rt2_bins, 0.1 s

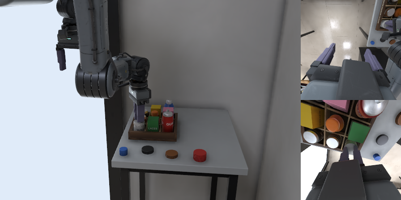R 408 -231 79, 0 -1 -100, -78 -62 1, 18. L 320 -21 288, 0 0 -100, 0 -100 0, 94. Base. Camera -601 -572 555, 90 26 -35, 28 -96 0

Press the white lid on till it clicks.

0 128 128 127 128 128 128 205 128 128 128 128 128 128 0 128 128 128
